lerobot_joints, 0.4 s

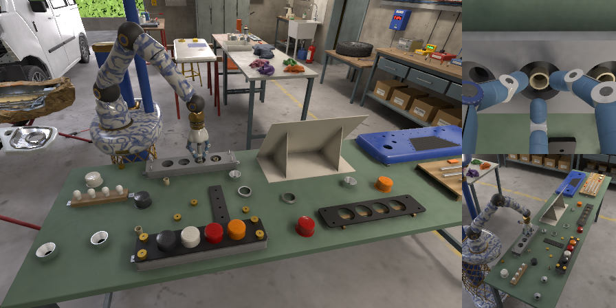R joints -47 37 11 104 -11 39 4, 325 381 61, 1 0 -100, 50 87 1, 25, tips 0 -21 147, 18 10 147, -18 10 147. Torso joints 585. Base. Camera 1244 325 700, -81 18 -57, 20 98 1
{"j1.pos": -47.1, "j2.pos": 37.4, "j3.pos": 10.7, "j4.pos": 104.3, "j5.pos": -11.1, "j6.pos": 38.8, "j7.pos": 4.2, "grip.pos": 17, "thumb_x.pos": 0.0, "thumb_y.pos": -20.6, "thumb_z.pos": 146.9, "index_x.pos": 17.6, "index_y.pos": 9.7, "index_z.pos": 146.9, "middle_x.pos": -17.7, "middle_y.pos": 9.5, "middle_z.pos": 147.0, "t1.pos": 584.6, "forward.pos": 0.0, "left.pos": 0.0, "turn_left.pos": 0.0}

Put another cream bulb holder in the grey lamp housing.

{"j1.pos": -46.3, "j2.pos": 35.4, "j3.pos": 11.3, "j4.pos": 103.9, "j5.pos": -10.5, "j6.pos": 41.3, "j7.pos": 3.4, "grip.pos": 20, "thumb_x.pos": 0.0, "thumb_y.pos": -22.8, "thumb_z.pos": 146.9, "index_x.pos": 20.1, "index_y.pos": 11.2, "index_z.pos": 146.9, "middle_x.pos": -20.1, "middle_y.pos": 11.1, "middle_z.pos": 147.0, "t1.pos": 584.6, "forward.pos": 0.0, "left.pos": 0.2, "turn_left.pos": 0.0}
